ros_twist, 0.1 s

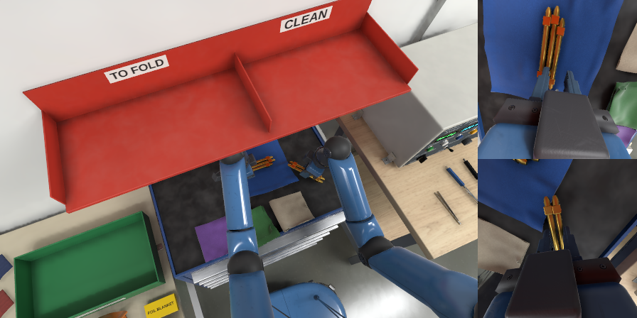R 586 -142 34, 17 16 -97, 66 -75 -1, 24. L 645 59 43, 9 -28 -96, -100 -4 -8, 31. Base. Camera 249 197 991, 43 -11 -90, -29 -96 -2

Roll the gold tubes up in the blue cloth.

right_twist: {linear: {x: 0.044, y: 0.066, z: 0.012}, angular: {x: -0.04, y: 0.03, z: 0.50}}
right_gripper: {position: 0.018}
left_twist: {linear: {x: -0.038, y: 0.057, z: 0.006}, angular: {x: -0.07, y: -0.07, z: 0.00}}
left_gripper: {position: 0.028}
cmd_vel: {linear: {x: 0.000, y: 0.000}, angular: {z: 0.00}}
